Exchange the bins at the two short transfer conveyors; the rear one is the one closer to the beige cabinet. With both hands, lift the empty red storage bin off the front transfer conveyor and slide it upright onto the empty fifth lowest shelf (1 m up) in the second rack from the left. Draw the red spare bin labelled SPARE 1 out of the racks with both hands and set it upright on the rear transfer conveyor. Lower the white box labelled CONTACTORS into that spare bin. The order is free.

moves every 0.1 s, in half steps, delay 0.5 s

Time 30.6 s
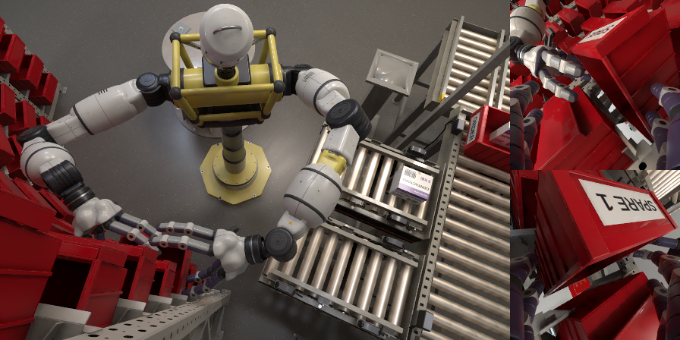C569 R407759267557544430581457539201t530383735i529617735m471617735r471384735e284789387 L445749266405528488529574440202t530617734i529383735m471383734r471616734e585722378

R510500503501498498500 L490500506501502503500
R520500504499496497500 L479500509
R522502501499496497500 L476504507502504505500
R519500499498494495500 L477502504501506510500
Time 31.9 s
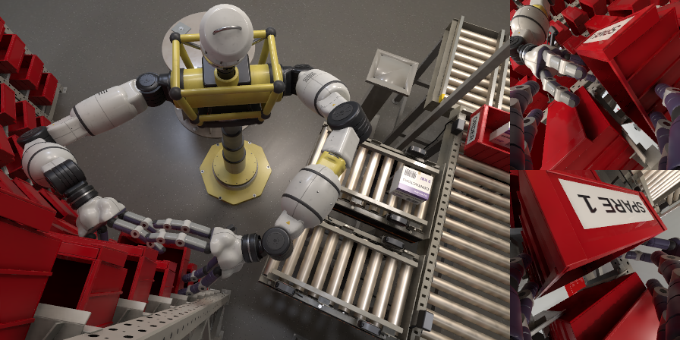C569 R411757269559542431580457541201t530373730i529617735m471617735r471373730e285789386 L442747269404525490526574438202t530623732i529383735m471383734r471625731e587724377

R533500582t500522507r500519506 L498496590500518516500t499487505r500483506e560534499
R534500587499490497500t500522507r500520506 L497498597499518518500t500486505r500483506e560536499
R535500590t499521507 L497498601499520518500t500486505r500483506
R536500593500490496500t499521507r500518506 L496496603499520518500
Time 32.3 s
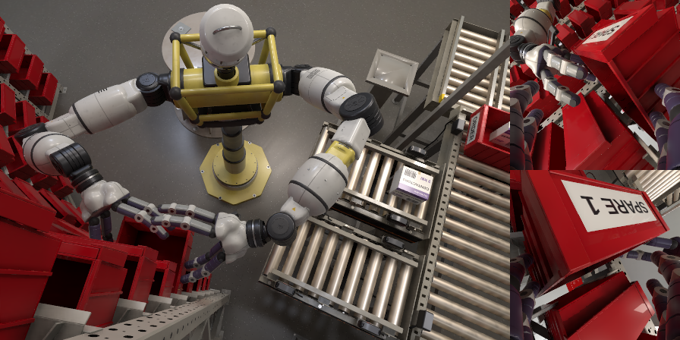C569 R413754281556543429582458540201t529376732i529617735m471617735r471377732e282786389 L445744281403522491523574437202t530622732i529383735m471383734r471623732e597719384

R536502588500488496500t499522507r500519506 L494498599500520516500t499487505r500484506
R536502577 L490500588
R534502562t500522507 L490498577500518516500
R542506553501482494500t500523507e491504516 L497502572500516516500e542548486
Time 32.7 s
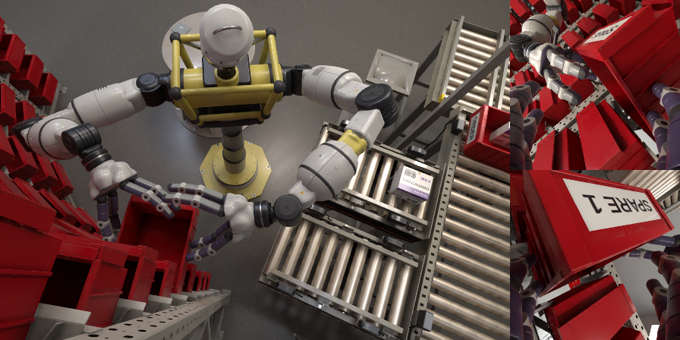C569 R415754298554542427583460538201t530380733i529617735m471617735r471381734e279784395 L450744298402519492520575437202t530619734i529383735m471383734r471619734e611717391

R553510549499478493500r500519506 L507508570500510516500
R565512552499474493500 L520510577499506515500
R576514553499472493500t500523507 L528512582499504515500r500486504
R587518545499468493500t500524507r500520507 L539514578499500515500r500487504
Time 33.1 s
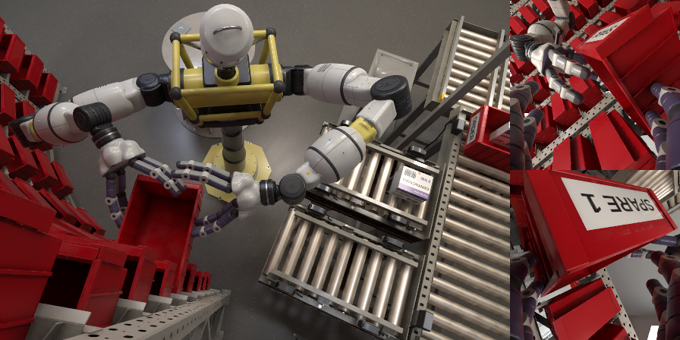C569 R418754316552543426584461536201t529381734i529617735m471617735r471382734e277781398 L454744316402517494517575436202t529616735i529383735m471383734r471616735e624717400

R597520535498464492500 L547516572499498515500t500489503
R609518518498462492500e523522458 L559516559497494514500
R619518504500458491500t499524507e538522443 L565516547496490516500
R625516489500458491500t499524507r500520506 L568516530496490516500t499490503
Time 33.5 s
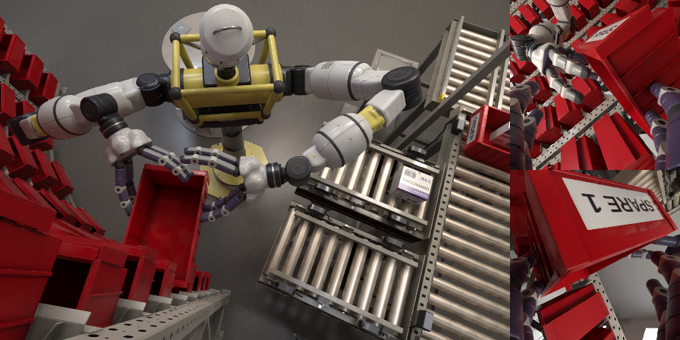C569 R425756327555544429583461541201t530381734i529617735m471617735r471382734e278780398 L460745329402517489520575437202t529616735i529383735m471383734r471616735e635717410

R624516474500458491500 L566516513495490513500r500488503
R621514462500458491500r500520506 L558498502491490513500
R621512459499460490500 L554496493492490511500t500490504r500487504
R618510451499464490500r500518505e573542426 L549472493486492513500
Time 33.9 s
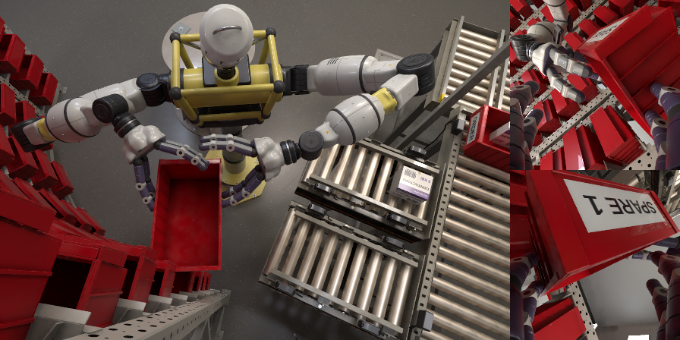C569 R441759334565544438576462553201t530382734i529617735m471617735r471382734e283779390 L476748342405516474529575440202t530616735i529383735m471383734r471616735e654721429

R618510451500464488500t500525507e578544429 L548474487485492510500r500484506
R616508450498464487500r500517505 L551466482484490512500t500487505r500481507
R616512450498466487500 L548460479483492511500r500479508
R617510452500468488500r500516505 L550464471483492511500t500486505r500478508
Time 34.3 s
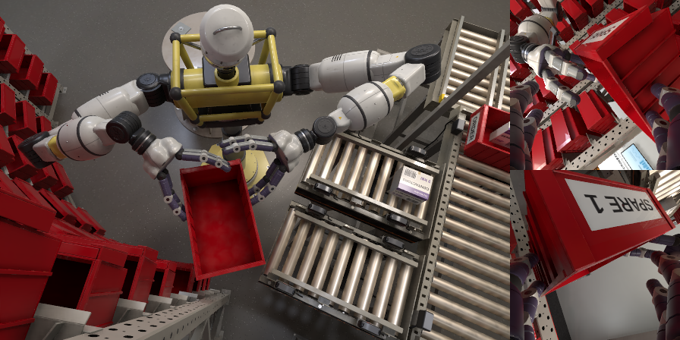C569 R463763329576546454564463568201t529383735i529617735m471617735r471385735e297781373 L496756342413516454541576449202t529617734i529383735m471383734r471619733e667729446

R618512451500470488500t499526507r500514504 L549452470481492510500r500477508e550608484
R616512454500472487500r500514504 L546458470481492510500r500476508e549616472
R616514454502472488500r500513504 L543452467478494511500r500475509e550622468
R617514461501472489500r500514505 L546478457484492512500r500476508e541606467
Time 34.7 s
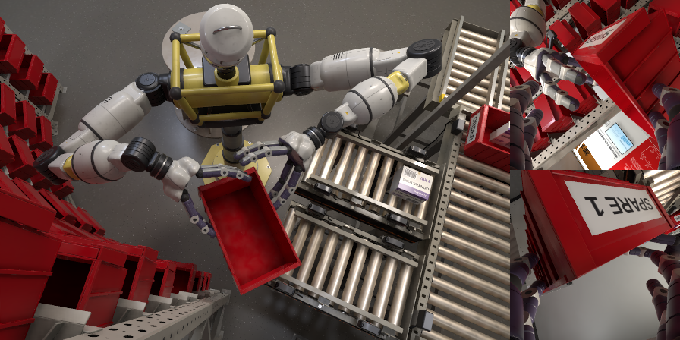C569 R484765316582548468551465579201t530382734i529617735m471617735r471385735e314783358 L512759337423516439550576458202t529619734i529383735m471383734r471622732e672733456

R617518461500476491500r500513504 L549474456484492512500t500489503r500473509e533590477
R614516471500478491500t499526506 L545492456490494518500t499493502e531588476
R614516476502478492500 L551512448492494514500t499494502e527580476
R611522476502480492500r500517506 L548520449494494515500e529582477
